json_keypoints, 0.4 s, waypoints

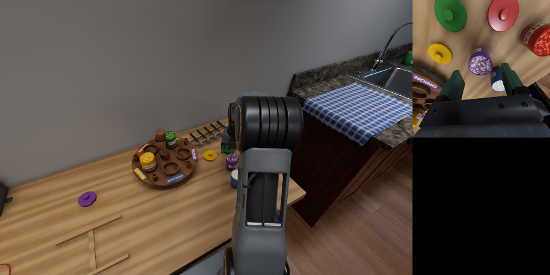R 450 -223 99, 0 0 -100, -75 -66 0, 74. Base. Camera 15 128 660, 67 -34 -66, -46 -89 0
{"arm": {"points": [450.4, -223.5, 219.2, 485.6, -192.1, 99.2, 414.5, -253.9, 99.1]}, "base": [0.0, 0.0, 0.000]}

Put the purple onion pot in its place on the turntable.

{"arm": {"points": [450.9, -222.4, 184.7, 486.2, -191.6, 64.6, 414.9, -253.1, 64.8]}, "base": [0.5, 0.0, 0.000]}
